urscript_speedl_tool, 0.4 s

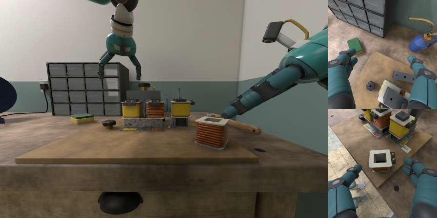R 146 25 221, -58 65 48, 63 -1 77, 94, tips 0 -56 146, 12 55 146, -12 55 146. L -168 -80 445, -30 70 64, 91 2 41, 117, tips 0 68 146, 12 -66 147, -12 -66 147. Base. Camera 117, 0 12 99, 100 0 0

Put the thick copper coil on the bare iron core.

speedl(in_tool([-0.006, -0.002, 0.025, 0.00, 0.00, 0.00]), a=5) # right
rq_move(90) # right
set_thumb([0.000, 0.022, 0.003]) # right
set_index([0.000, -0.018, 0.003]) # right
set_middle([0.000, -0.018, 0.003]) # right
speedl(in_tool([0.000, 0.000, 0.000, 0.00, 0.00, 0.00]), a=5) # left
rq_move(17) # left
set_thumb([0.000, 0.000, 0.000]) # left
set_index([0.000, 0.000, 0.000]) # left
set_middle([0.000, 0.000, 0.000]) # left
set_base([0.000, 0.000, 0.000])
